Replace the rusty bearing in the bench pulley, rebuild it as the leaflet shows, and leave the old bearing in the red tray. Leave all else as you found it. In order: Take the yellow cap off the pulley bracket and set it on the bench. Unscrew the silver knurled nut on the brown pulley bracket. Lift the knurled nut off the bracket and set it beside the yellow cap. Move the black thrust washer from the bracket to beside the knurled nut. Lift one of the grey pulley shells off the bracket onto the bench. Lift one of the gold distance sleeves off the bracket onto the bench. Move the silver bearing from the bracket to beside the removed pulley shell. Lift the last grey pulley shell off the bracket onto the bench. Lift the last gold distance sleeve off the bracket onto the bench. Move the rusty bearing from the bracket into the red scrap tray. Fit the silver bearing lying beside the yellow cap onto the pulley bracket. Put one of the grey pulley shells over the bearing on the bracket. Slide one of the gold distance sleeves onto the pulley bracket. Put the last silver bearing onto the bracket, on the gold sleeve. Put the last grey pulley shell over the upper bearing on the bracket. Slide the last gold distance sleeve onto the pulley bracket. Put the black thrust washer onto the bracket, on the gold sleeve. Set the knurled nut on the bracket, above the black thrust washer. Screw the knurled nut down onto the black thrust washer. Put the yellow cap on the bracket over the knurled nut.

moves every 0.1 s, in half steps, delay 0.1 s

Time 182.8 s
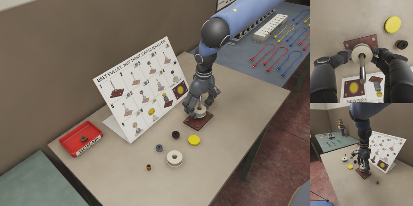C542 R539673418500600500415500448050t500463677i515536678m485536678e632549460

Rt500496500i500504500m500504500
Rt500494500i500506500m500506500
hold
hold
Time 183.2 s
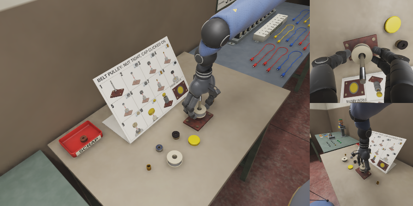C542 R539672418500600500415500448061t500458676i515541678m485541678e632549460

R500476497t500498500e509488495
R502452496t500504500i500496500m500495500e518478490
R502428496t500512500i500488500m500488500e526470484
R502414496m500488500e529468482
